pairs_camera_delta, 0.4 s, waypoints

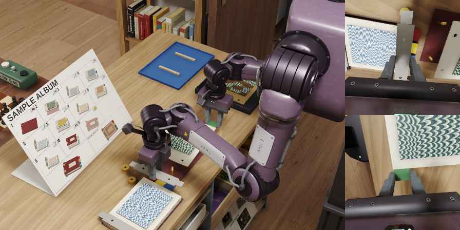R 142 23 1704, 1 76 65, -87 -32 38, 31. L -50 171 1496, 1 76 65, 49 -57 66, 29. Base. Camera 1204, 0 -76 -65

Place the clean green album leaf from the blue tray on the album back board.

R: position x=+1 y=-1 z=+1 rotation rx=-0.2 ry=-0.1 rz=+0.1 grip=-31 | L: position x=+1 y=-1 z=+0 rotation rx=-0.1 ry=-0.1 rz=+0.1 grip=-29 | base forward=+12 left=+34 turn_left=-4.7
